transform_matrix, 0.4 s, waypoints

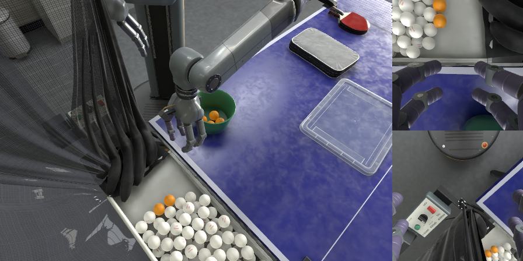R 366 -56 279, 0 0 -100, 0 100 0, 151, tips 22 -87 176, 22 87 176, -22 87 176, -22 -87 176. L 626 183 129, 28 -4 -96, -72 -67 -18, 45, tips 22 32 176, 22 -32 176, -22 -32 176, -22 32 176. Camera 1031 229 823, -54 -1 -84, -6 100 3
right matrix: -1.000 0.000 0.001 0.366 0.000 1.000 -0.001 -0.056 -0.001 -0.001 -1.000 0.279; gripper: 0.151; thumb: 0.022 -0.087 0.176; index: 0.022 0.087 0.176; middle: -0.022 0.087 0.176; ring: -0.022 -0.087 0.176
left matrix: 0.637 -0.719 0.279 0.626 -0.741 -0.670 -0.037 0.183 0.213 -0.183 -0.960 0.129; gripper: 0.045; thumb: 0.022 0.032 0.176; index: 0.022 -0.032 0.176; middle: -0.022 -0.032 0.176; ring: -0.022 0.032 0.176

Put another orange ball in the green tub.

right matrix: -1.000 0.000 0.000 0.366 0.000 1.000 0.000 -0.056 0.000 0.000 -1.000 0.278
left matrix: 0.516 -0.678 0.523 0.747 -0.801 -0.598 0.014 0.127 0.304 -0.426 -0.852 0.042
